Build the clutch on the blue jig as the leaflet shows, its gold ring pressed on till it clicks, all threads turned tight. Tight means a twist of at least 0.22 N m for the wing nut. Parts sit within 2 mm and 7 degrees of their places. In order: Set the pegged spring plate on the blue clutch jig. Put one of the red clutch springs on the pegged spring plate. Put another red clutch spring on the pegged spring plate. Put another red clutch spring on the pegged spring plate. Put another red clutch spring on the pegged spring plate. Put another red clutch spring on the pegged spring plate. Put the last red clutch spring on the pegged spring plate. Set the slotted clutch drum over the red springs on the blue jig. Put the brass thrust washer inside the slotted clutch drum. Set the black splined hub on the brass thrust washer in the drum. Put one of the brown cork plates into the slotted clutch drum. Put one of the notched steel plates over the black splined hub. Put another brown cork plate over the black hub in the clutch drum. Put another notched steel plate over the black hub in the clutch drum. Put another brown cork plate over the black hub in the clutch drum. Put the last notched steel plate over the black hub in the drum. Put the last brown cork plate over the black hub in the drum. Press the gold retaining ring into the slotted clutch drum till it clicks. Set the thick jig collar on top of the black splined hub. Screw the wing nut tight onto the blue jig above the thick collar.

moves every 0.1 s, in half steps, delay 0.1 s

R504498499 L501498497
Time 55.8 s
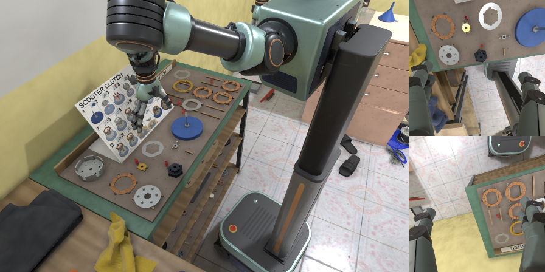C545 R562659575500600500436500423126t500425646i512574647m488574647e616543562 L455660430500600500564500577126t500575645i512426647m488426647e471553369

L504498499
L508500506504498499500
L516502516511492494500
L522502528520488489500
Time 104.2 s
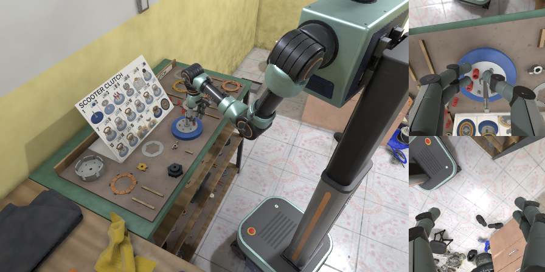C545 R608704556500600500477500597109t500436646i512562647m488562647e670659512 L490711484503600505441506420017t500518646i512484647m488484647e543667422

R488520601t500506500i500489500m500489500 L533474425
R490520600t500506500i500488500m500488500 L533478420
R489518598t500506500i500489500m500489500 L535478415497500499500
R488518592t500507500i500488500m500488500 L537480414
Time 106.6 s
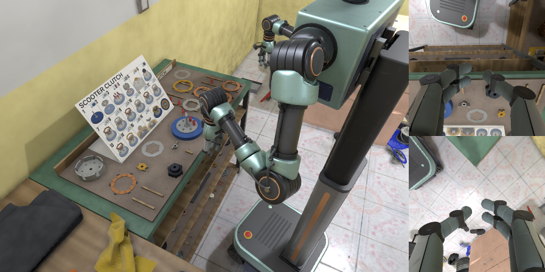C545 R571713597500600500462500593014t500484645i512515647m488515647e618653537 L503698419500600501453501412017t500518646i512484647m488484647e550662357

B516522571
L501498496500500500500 B517522574
B518522576
L504498498 B518523577
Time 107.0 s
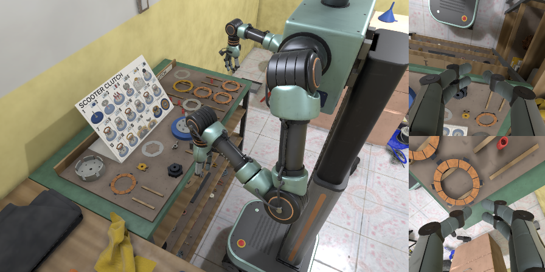C545 R523713582500600500443500582014t500484645i512515647m488515647e583653534 L496698394500600501473501404017t500518646i512484647m488484647e555662343

B517522573
B515521568
B514518562
B512516553
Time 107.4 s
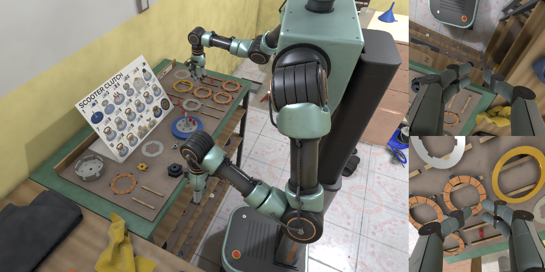C545 R481713558500600500427500568014t500484645i512515647m488515647e550653524 L494698369500600501495501400017t500518646i512484647m488484647e563662332

B510512542
B507508530
B505505519
hold
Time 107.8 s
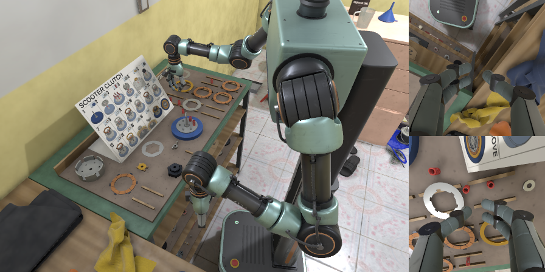C545 R460713541500600500419500559014t500484645i512515647m488515647e536653518 L496698355500600501507501400017t500518646i512484647m488484647e568662327

hold
hold
hold
L501500498
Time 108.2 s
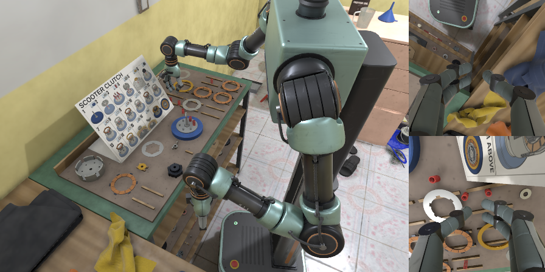C545 R460713541500600500419500558014t500484645i512515647m488515647e536653518 L497697355500600501507501400017t500518646i512484647m488484647e568662328

hold
hold
hold
hold
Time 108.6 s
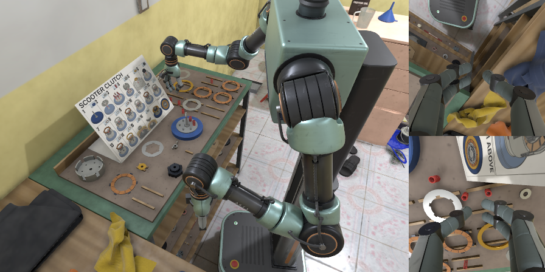C545 R460713541500600500419500558014t500484645i512515647m488515647e536653517 L496698354500600501507501400017t500518646i512484647m488484647e568662328

R491514504495494509500
R477530508490488516500
R475534510488486515500
R477528508490486514500
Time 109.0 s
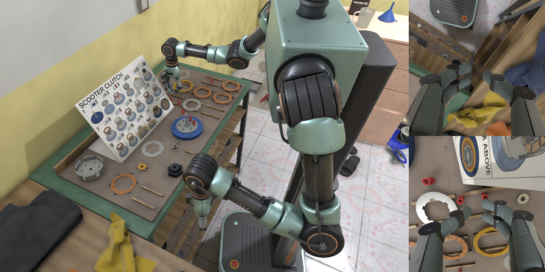C545 R457716542495600496416498555014t500484645i512515647m488515647e535653518 L496698354500600501507501400017t500518646i512484647m488484647e568662328

R487516503493492511500
R498504499
hold
hold
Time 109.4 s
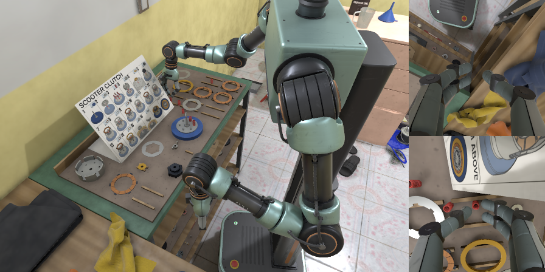C545 R453721543488599490413494550014t500484645i512515647m488515647e533651519 L496698355500600501507501400017t500518646i512484647m488484647e568662328

hold
hold
R502502501
R502506499
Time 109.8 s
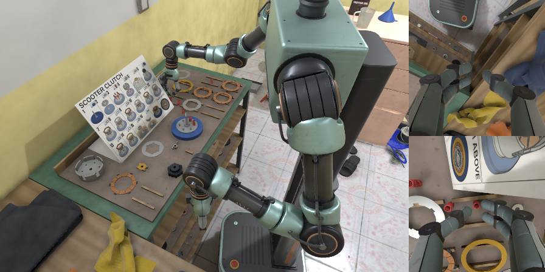C545 R454721543488599490413494550014t500484645i512515647m488515647e533651519 L496698355500600501507501400017t500518646i512484647m488484647e568662328

R504508499
R504510499
R502520499
R501530496
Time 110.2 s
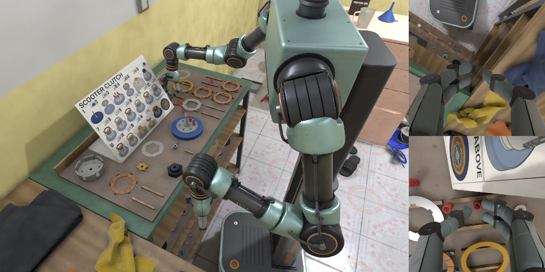C545 R454725543488599490413494550014t500484645i512515647m488515647e533652518 L496698355500600501507501400017t500518646i512484647m488484647e568662328

R501522498
R500508500
R500500500502500501500
R502500499
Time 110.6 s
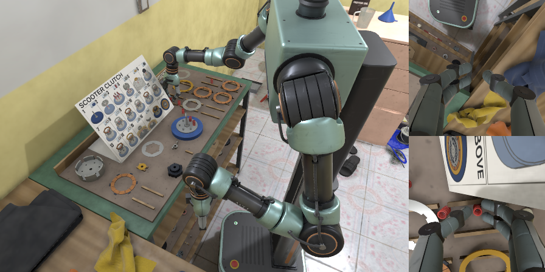C545 R454728543488599490413494550014t500484645i512515647m488515647e531651517 L496698355500600501507501400017t500518646i512484647m488484647e568662328

hold
Rt500504500i500496500m500496500
Rt500503499i500498499m500498499
Rt500506498i500495499m500495499
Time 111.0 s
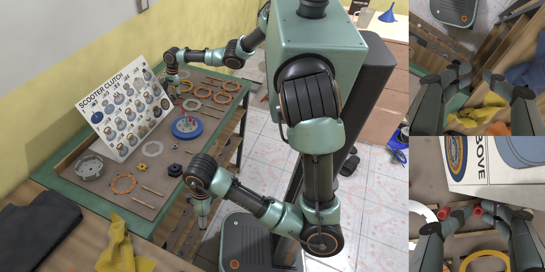C545 R454728543488599491413494550010t500486645i512513646m488513646e531652517 L496698355500600501507501400017t500518646i512484647m488484647e568662328

Rt500501500i500499500m500499500
R502496499t500503499i500498499m500498499
Rt500505499i500496499m500496499
Rt500506498
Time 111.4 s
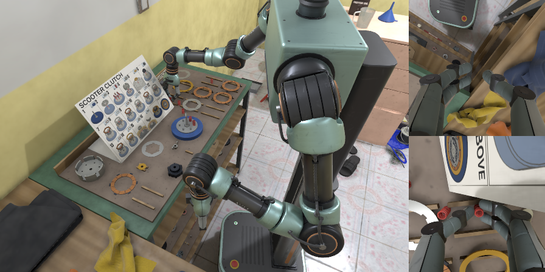C545 R454728543488599491413494550005t500489644i512511646m488511646e532652517 L496698355500600501507501400017t500518646i512484647m488484647e568662328

Ri500496499m500496499
Rt500505498i500495498m500495498
hold
hold
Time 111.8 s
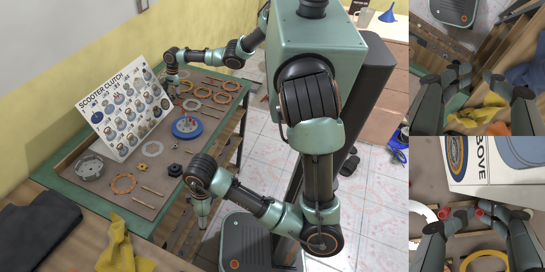C545 R454728543488599491413494550003t500490644i512510646m488510646e532652517 L496698355500600501507501400017t500518646i512484647m488484647e568662328

R502492499i500496499m500496499
R503482497m500497499
R515464492500496500500
R530448481500492500500
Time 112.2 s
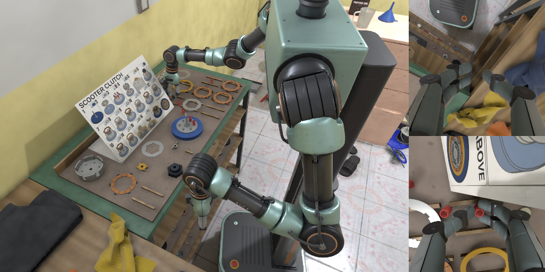C545 R455724542488599491413494549003t500490644i512510646m488509646e534652518 L496698355500600501507501400017t500518646i512484647m488484647e568662328

R542446468500490500500
R550452453500486500500
R555462442498482499500
R557470435498480499500
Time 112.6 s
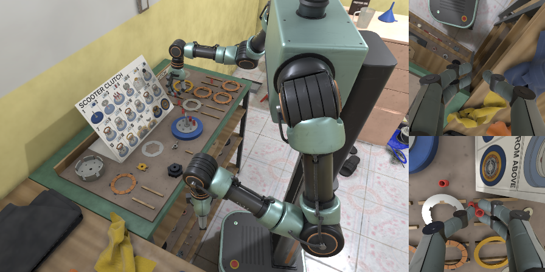C545 R465714533489599490408494540003t500490644i512510646m488509646e549655521 L496698355500600501507501400017t500518646i512484647m488484647e568662328

R560478425500478500500
R561484421500478500500
R562490415498476499500
R561494413498474499500
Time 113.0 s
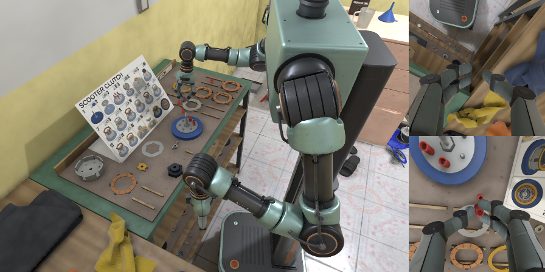C545 R478711515491599488403493523003t500490644i512510646m488509646e562658519 L496698355500600501507501400017t500518646i512484647m488484647e568662328

R554500415499474498500
R547504417499474498500
R540508420500474500500
R534508426500474500500
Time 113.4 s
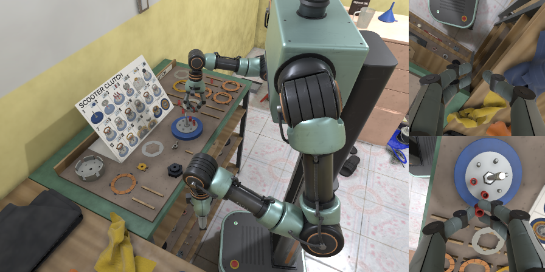C545 R488712497494599487400494504003t500490644i512510646m488509646e570665506 L496698354500600501507501400017t500518646i512484647m488484647e568663328

R524510436498476499500
R511512445498478499500
R496512460500480500500
R483512471500482500500
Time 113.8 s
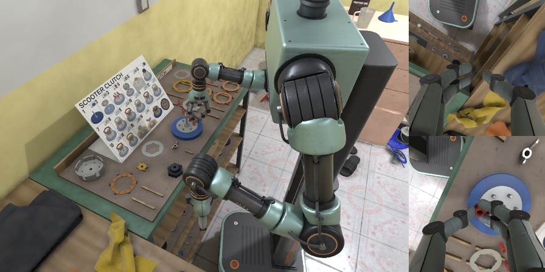C545 R490714485496599485401494487003t500490644i512510646m488509646e571669490 L496698354500600501507501400017t500518646i512484647m488484647e568663328

R474512483500484500500
R469510494500488500500
R472506503500492500500
R478504506500494500500
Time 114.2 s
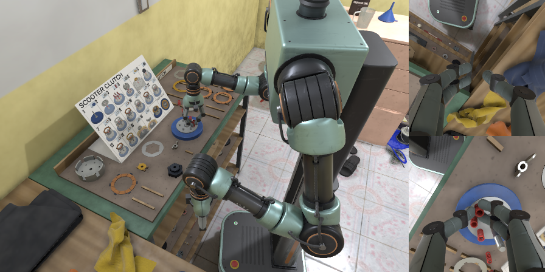C545 R484717483498599485403495477003t500490644i512510646m488509646e564670486 L496698354500600501507501400017t500518646i512484647m488484647e568662328

R488502505i500495498
hold
hold
hold
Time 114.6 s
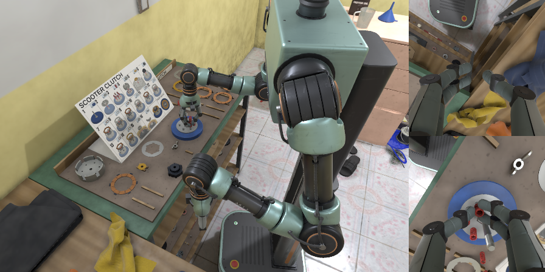C545 R482717484498599485403495476003t500490644i512510646m488509646e562670486 L496698354500600501507501400017t500518646i512484647m488484647e568662328

R504500499
R505504497
R505508497
R504510499
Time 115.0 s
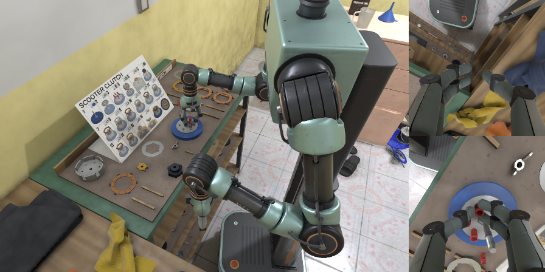C545 R482718483498599485403495476003t500490644i512510646m488509646e562670485 L496698354500600501507501400017t500518646i512484647m488484647e568662328

R504508499
R502504501
R502502501
R502502501t500504499i500496499
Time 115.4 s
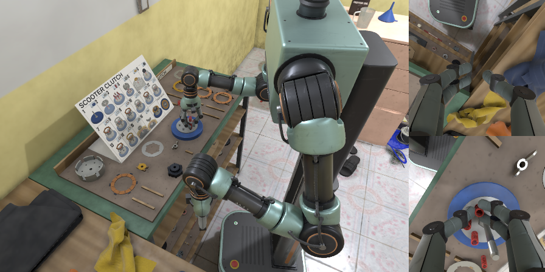C545 R483720483498599485403495476003t500490644i512510646m488509645e562670485 L496698354500600501507501400017t500518646i512484647m488484647e568662328

Rt500501500i500499500m500499500
Rt500499500i500501500m500501500
Rt500498500i500502500m500502500
Rt500497500i500503500m500504500
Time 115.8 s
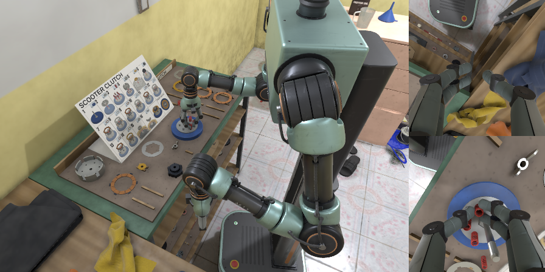C545 R483720483498599485403495476006t500488645i512511646m488510646e563670485 L496698354500600501507501400017t500518646i512484647m488484647e568662328

Ri500503500
hold
Rt500498500i500502500m500502500
Rt500498500i500502500
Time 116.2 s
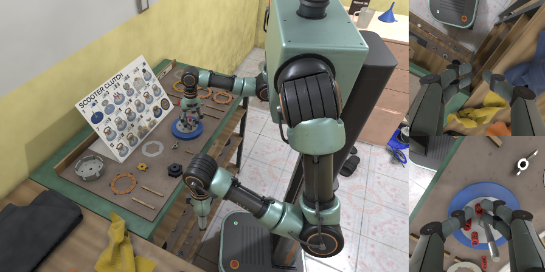C545 R483720483498599485403495476013t500484645i512515646m488515646e563670485 L496698354500600501507501400017t500518646i512484647m488484647e568662328

Rt500498500m500502500
Rt500498500m500502501
hold
Ri500501500
hold
R502492501
R504484499
R509472498502500501500
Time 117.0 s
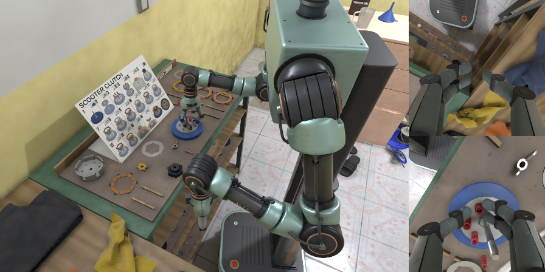C545 R483719483498599485403494476016t500483645i512516646m488516647e563670485 L496698354500600501507501400017t500518646i512484647m488484647e568662328

R516464500t500499500
R524464502504500501500t500502499i500498499m500497499
R531472506504500501500t500501500i500499500m500499500
R531480517504500501500t500502500i500498500m500498500
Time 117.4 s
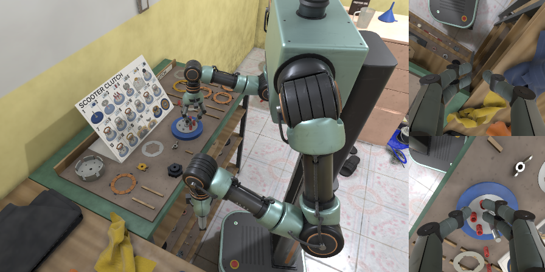C545 R487712484497599488403494476014t500484645i512515646m488515646e567670486 L496698354500600501507501400017t500518646i512484647m488484647e568662328

R525488530506500502500t500504499i500497499m500496499
R512496540506500502500t500506498i500495498m500495498
R499502549504500501500t500499501i500501501m500501500
R487508557504500501500m500503501
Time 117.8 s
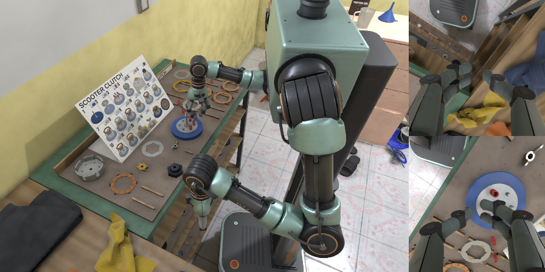C545 R490711492496600491403494476007t500488644i512512645m488511645e570668496 L496698354500600501507501400017t500518646i512484647m488484647e568662328

R475514562506500502500
R465516561506502502500
R461518560506502502500
R457520559
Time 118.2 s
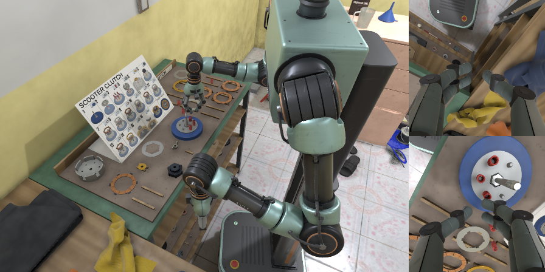C545 R484714504496600495403495476013t500484645i512515647m488515646e566666504 L496698354500600501507501400017t500518646i512484647m488484647e568662328

R456522556503500503500
R458520547503500503500
R462518540504500501500
R473512530504500501500
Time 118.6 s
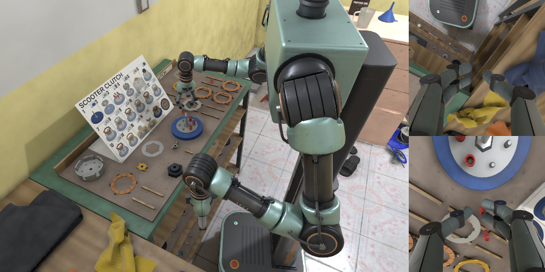C545 R473719517495600497403495476013t500484645i512515647m488515646e555663509 L496698355500600501507501400017t500518646i512484647m488484647e568662328

R482508520
R491502510
hold
hold
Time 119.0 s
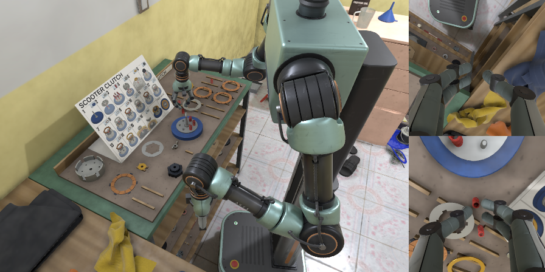C545 R471721520495600498403494476013t500484645i512515647m488515646e552663509 L496698354500600501507501400017t500518646i512484647m488484647e568662328

hold
R502504501500502500500
R504508501500506500500
R504508501502508501500
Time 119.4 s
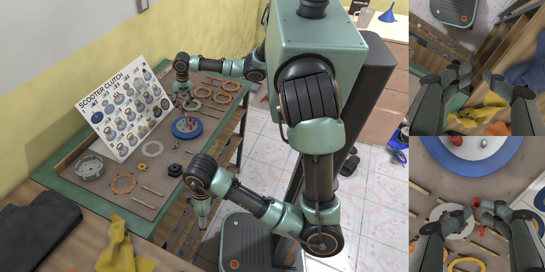C545 R471722520495600498403494478013t500484645i512515647m488515646e553663509 L496698354500600501507501400017t500518646i512484647m488484647e568662328

R504512501502506501500
R504522499500504500500
R502530499
R500524500
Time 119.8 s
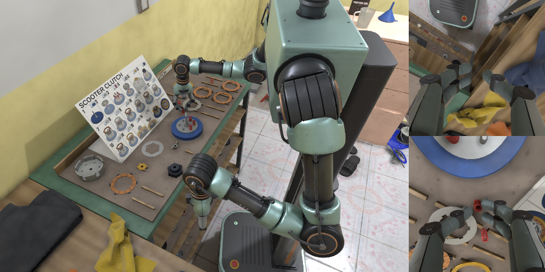C545 R471727520495600499402495482013t500484645i512515647m488515646e553663507 L496698354500600501507501400017t500518646i512484647m488484647e568662328

R500510500
hold
hold
Rt500504500i500495500m500496500
Rt500503499i500497499m500498499
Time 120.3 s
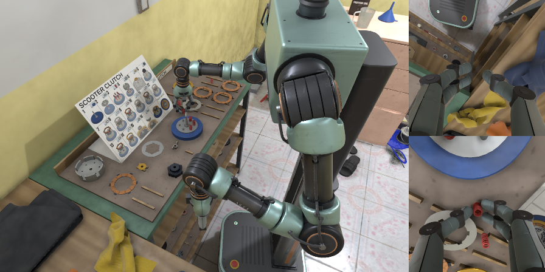C545 R471728520495600499402495482013t500484645i512515647m488515646e552664507 L496698354500600501507501400017t500518646i512484647m488484647e568662328

Rt500506498i500495498m500496499
Rt500501500i500499500m500499500
Rt500503499i500497499m500498499
Rt500505498i500495499m500496499
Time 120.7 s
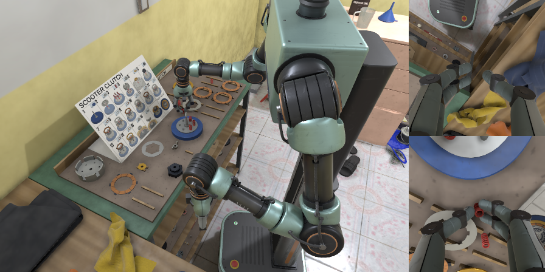C545 R471728520495600499402495482006t500488645i512511646m488512646e552664507 L496698354500600501507501400017t500518646i512484647m488484647e568662328

Rt500506497i500495498
Rt500505498m500496499
hold
hold
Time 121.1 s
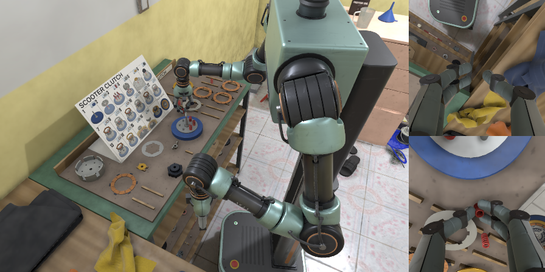C545 R471728520495600499402495482003t500490644i512509646m488511646e552664507 L496698354500600501507501400017t500518646i512484647m488484647e568662328

R502492499
R503484497499498502500
R504468486499488502500
R503454474500478500500
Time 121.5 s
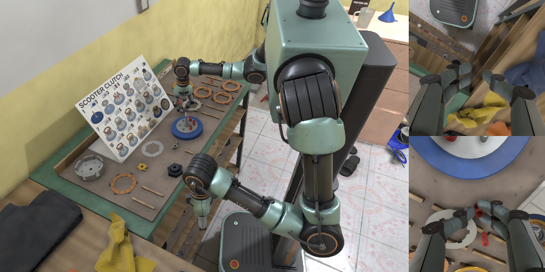C545 R471726519494600499402494480003t500490644i512509646m488510646e553663507 L496698354500600501507501400017t500518646i512484647m488484647e568662328

R504456462500470500500
R505468452500466500500
R506478448500464500500
R506486446500462500500
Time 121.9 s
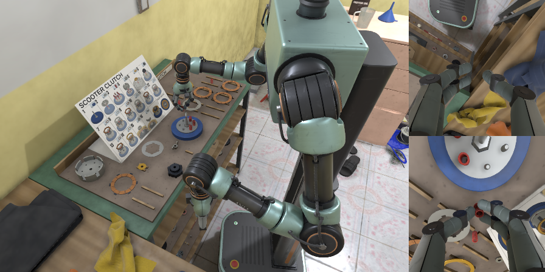C545 R472718510494600498410494458003t500490644i512509646m488510646e554665502 L496698354500600501507501400017t500518646i512484647m488484647e568662328

R507494450501464498500
R506498454500466500500
R504500464500472500500
R502500476500480500500
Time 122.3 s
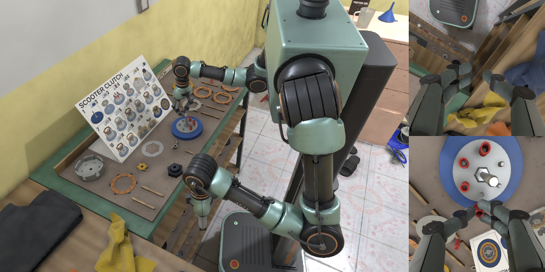C545 R473717500495600496424494436003t500490644i512509646m488510646e554668494 L496698354500600501507501400017t500518646i512484647m488484647e568662328

R501500488498490499500
hold
R502498501500500500500
hold
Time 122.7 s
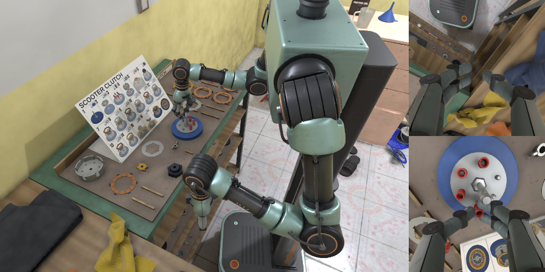C545 R473717497496600496428494431003t500490644i512509646m488510646e554668493 L496698354500600501507501400017t500518646i512484647m488484647e568662328

hold
R504502499
R506504500
R504508501
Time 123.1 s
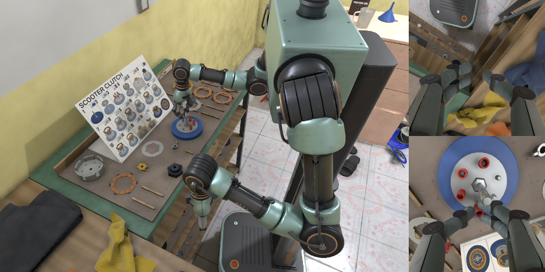C545 R473718497496600496428494431003t500490644i512509646m488510646e554668493 L496698354500600501507501400017t500518646i512484647m488484647e568662328

R502510501
R502512501
R502512501
R502508501
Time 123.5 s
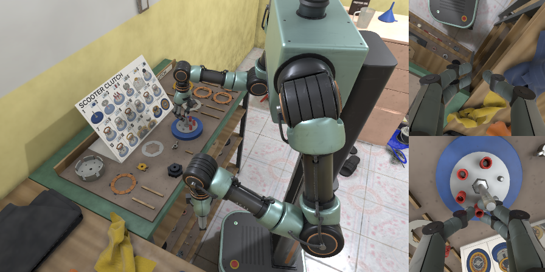C545 R473720497496600496428494431003t500490644i512509646m488510646e554668492 L496698354500600501507501400017t500518646i512484647m488484647e568662328

R502504499t500504499i500498500
Rt500501500i500499500m500499500
Rt500499500i500501500m500501500
R502498501t500498500i500502500m500502500
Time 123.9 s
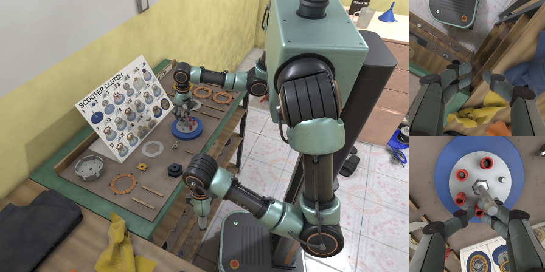C545 R473721497496600496428494431004t500489645i512510646m488511646e554668492 L496698354500600501507501400017t500518646i512484647m488484647e568662328

Rt500497500i500503500m500503500
hold
Ri500502500m500502500
Rt500498500i500503500m500502500
